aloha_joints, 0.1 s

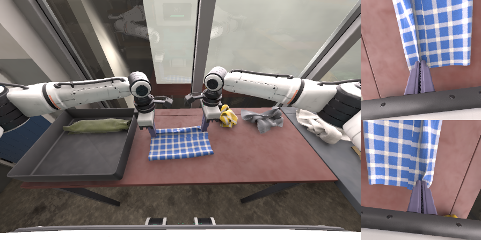R joints 85 27 -93 87 86 -84 -35, 499 -114 816, 0 0 -100, 100 8 0, 2. L joints 85 31 -94 96 85 -84 -21, 468 123 816, 0 0 -100, -100 -8 0, 2. Torso joints 311. Base. Head 0 49. Camera 148 0 1278, 66 0 -75, 0 -100 0
[1.478, 0.543, -1.640, 1.671, 1.480, -1.464, -0.360, 0.02, 1.477, 0.469, -1.629, 1.510, 1.498, -1.465, -0.604, 0.01, 0.311, 0.000, 0.000, 0.000, -0.003, 0.851]

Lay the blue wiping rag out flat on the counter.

[1.476, 0.545, -1.641, 1.675, 1.478, -1.463, -0.358, 0.14, 1.474, 0.470, -1.631, 1.514, 1.495, -1.462, -0.602, 0.13, 0.311, 0.000, 0.000, 0.000, -0.003, 0.851]
